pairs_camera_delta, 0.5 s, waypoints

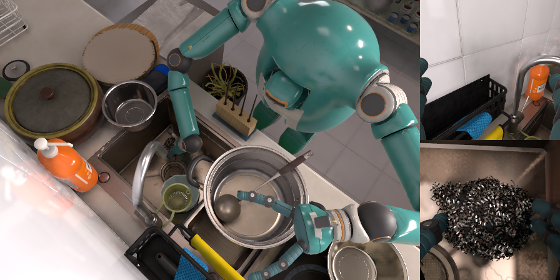R -154 22 1314, -38 4 93, 61 -74 28, 89, tips 0 -53 145, 12 53 146, -12 52 146. L 76 176 558, -100 10 -1, -9 -89 45, 126, tips 0 75 145, 12 -74 147, -12 -74 147. Base. Camera 1228, 4 -42 -91

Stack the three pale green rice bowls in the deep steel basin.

R: position x=+5 y=-5 z=-49 rotation rx=-4.1 ry=-0.9 rz=-4.6 grip=+1 thumb thumb_x=+0 thumb_y=+0 thumb_z=+0 index index_x=+0 index_y=+0 index_z=+0 middle middle_x=+0 middle_y=+1 middle_z=+0 | L: position x=+0 y=+0 z=+0 | base forward=+0 left=+0 turn_left=+0.0
